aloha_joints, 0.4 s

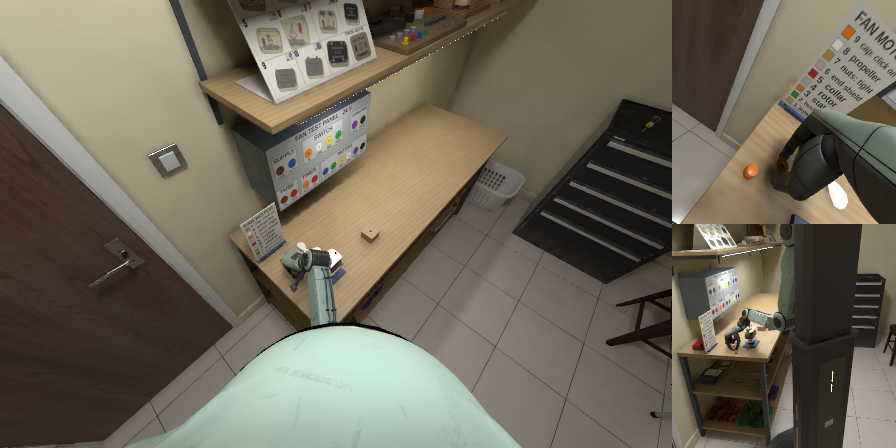R joints -13 8 80 26 -60 -46, 560 210 22, 0 0 -100, 61 79 0, 9, tips 19 36 148, 21 76 149, 8 52 89, -13 48 79. Torso joints 783. Base. Head 5 52. Camera 105 7 956, 61 5 -79, 9 -100 0
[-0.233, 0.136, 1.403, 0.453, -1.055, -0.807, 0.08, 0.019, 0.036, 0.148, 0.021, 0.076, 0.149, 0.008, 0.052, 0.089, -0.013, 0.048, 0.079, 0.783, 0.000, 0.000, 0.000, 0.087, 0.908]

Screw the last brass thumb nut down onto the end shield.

[-0.232, 0.132, 1.437, 0.446, -1.082, -0.794, 0.00, 0.021, 0.051, 0.145, 0.023, 0.063, 0.146, 0.008, 0.052, 0.082, -0.013, 0.048, 0.074, 0.783, 0.000, 0.000, 0.000, 0.089, 0.908]
